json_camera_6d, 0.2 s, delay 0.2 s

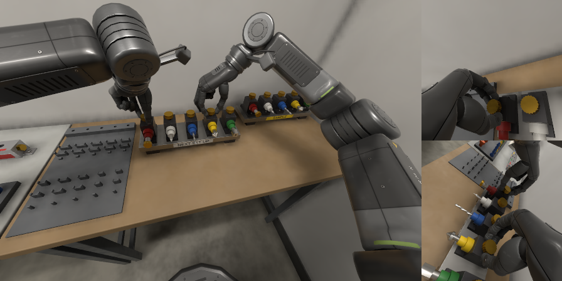R 1 -95 446, -8 69 72, -98 10 -20, 21, tips 15 29 124, 23 64 125, 6 64 125, -10 40 66, -22 39 59. L -187 -69 403, -7 69 72, 64 59 -49, 20, tips 15 -29 124, 24 -64 125, 6 -64 125, -10 -41 65, -21 -39 59. Base. Head -15 31. Camera 362, 7 -69 -72
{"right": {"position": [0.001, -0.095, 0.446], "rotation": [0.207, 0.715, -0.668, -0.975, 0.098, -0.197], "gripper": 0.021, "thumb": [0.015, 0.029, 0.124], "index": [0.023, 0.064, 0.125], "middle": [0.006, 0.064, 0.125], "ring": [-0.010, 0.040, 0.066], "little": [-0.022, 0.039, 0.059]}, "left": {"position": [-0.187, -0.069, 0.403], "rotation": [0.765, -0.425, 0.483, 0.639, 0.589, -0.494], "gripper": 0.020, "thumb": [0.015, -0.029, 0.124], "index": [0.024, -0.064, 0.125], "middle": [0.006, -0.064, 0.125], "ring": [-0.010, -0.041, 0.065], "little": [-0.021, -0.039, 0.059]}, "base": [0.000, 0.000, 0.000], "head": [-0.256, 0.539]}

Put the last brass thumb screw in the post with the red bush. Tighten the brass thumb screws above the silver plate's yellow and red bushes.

{"right": {"position": [0.000, -0.095, 0.446], "rotation": [-0.067, 0.717, -0.693, -0.996, -0.095, -0.001], "gripper": 0.002, "thumb": [0.018, 0.056, 0.114], "index": [0.021, 0.051, 0.121], "middle": [0.005, 0.053, 0.119], "ring": [-0.009, 0.040, 0.062], "little": [-0.021, 0.040, 0.056]}, "left": {"position": [-0.187, -0.070, 0.403], "rotation": [0.911, -0.250, 0.327, 0.406, 0.680, -0.610], "gripper": 0.003, "thumb": [0.017, -0.049, 0.118], "index": [0.022, -0.055, 0.122], "middle": [0.006, -0.055, 0.121], "ring": [-0.010, -0.041, 0.061], "little": [-0.020, -0.040, 0.056]}, "base": [0.000, 0.000, 0.000], "head": [-0.256, 0.539]}
